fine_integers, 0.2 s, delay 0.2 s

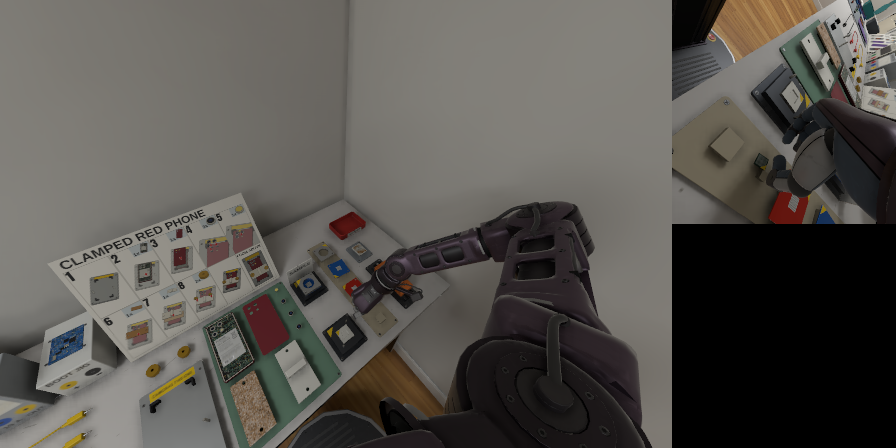R 344 -253 32, 26 -11 -96, -15 98 -15, 8, tips 14 24 90, 15 53 91, 5 36 62, -8 34 55, -18 33 50. Base. Head -28 44. Camera 122 -42 658, 63 -34 -70, -47 -88 0
34374,-25346,3171,-2467,28767,-1951,809,1410,2413,9008,1474,5331,9116,498,3632,6173,-812,3370,5505,-1770,3297,4961,0,0,0,-4924,7728

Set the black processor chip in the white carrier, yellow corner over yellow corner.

34815,-26625,3049,-2466,27851,-2121,807,1414,2450,8988,1476,5424,9207,450,3640,6216,-770,3370,5537,-1782,3304,5000,-14,5,-1,-4922,7728
